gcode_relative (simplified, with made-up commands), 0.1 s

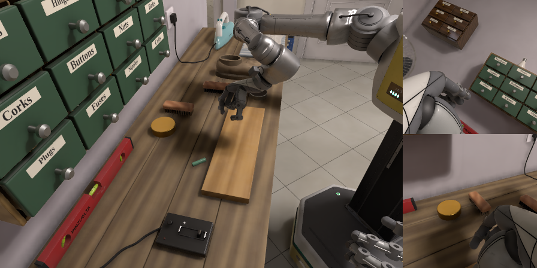R 567 -272 128, 51 18 -84, 14 -98 -13, 22, tips 15 24 122, 17 76 124, 7 47 81, -11 43 72. L 576 239 250, 22 -96 -18, -92 -14 -37, 104, tips 9 10 133, 25 -112 135, 7 -113 135, -11 -113 131. Camera 898 333 661, -28 -70 -66, -91 41 -6

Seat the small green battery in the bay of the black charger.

T1 G91 G1 X14.3 Y8.1 Z-11.9 A-1.5 B1.0 C-0.8 S7.9
T1 M100 (thumb) 0.2 -0.9 0.6
T1 M100 (index) 0.0 2.9 0.8
T2 G91 G1 X0.1 Y-0.1 Z0.0
